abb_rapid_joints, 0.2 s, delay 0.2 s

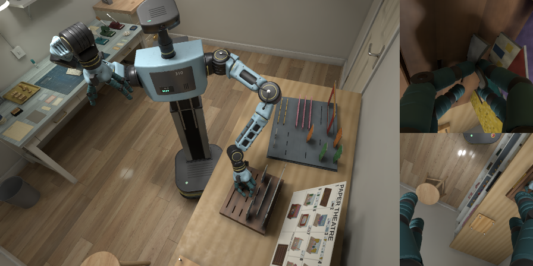R joints -21 147 64 81 -37 115 136, 367 -185 630, 0 0 -100, 0 100 0, 112, tips 19 -66 131, 19 66 131, -19 66 131, -19 -66 131. L joints 79 46 -119 95 -144 52 143, 547 272 56, 51 17 -84, 36 85 39, 0, tips 19 17 132, 19 2 125, -19 -10 131, -19 23 131. Torso joints 830. Base. Camera 998 146 1162, -61 -5 -79, 8 99 -13
T_ROB_R: MoveAbsJ [-20.8,146.5,63.9,80.9,-37.0,115.1,136.2], vmax, fine, tool0;
T_ROB_R: g_MoveTo 111.7;
T_ROB_R: Set_thumb [18.6,-65.9,131.2];
T_ROB_R: Set_index [18.6,65.7,131.2];
T_ROB_R: Set_middle [-18.6,65.7,131.2];
T_ROB_R: Set_ring [-18.6,-65.7,131.2];
T_ROB_L: MoveAbsJ [79.2,46.4,-119.3,95.2,-144.1,52.0,142.5], vmax, fine, tool0;
T_ROB_L: g_MoveTo 0.0;
T_ROB_L: Set_thumb [18.6,17.1,131.6];
T_ROB_L: Set_index [18.6,2.1,124.8];
T_ROB_L: Set_middle [-18.6,-9.6,131.3];
T_ROB_L: Set_ring [-18.6,22.5,131.1];
Set_torso [830.3];
Set_base [0.0,0.0,0.0];

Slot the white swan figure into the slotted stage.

T_ROB_L: MoveAbsJ [79.1,46.3,-119.3,95.1,-144.0,52.0,142.5], vmax, fine, tool0;
T_ROB_L: g_MoveTo 10.3;
T_ROB_L: Set_thumb [18.5,22.1,130.6];
T_ROB_L: Set_index [18.6,-4.8,127.7];
T_ROB_L: Set_middle [-18.6,-10.0,131.0];
T_ROB_L: Set_ring [-18.6,22.1,131.1];
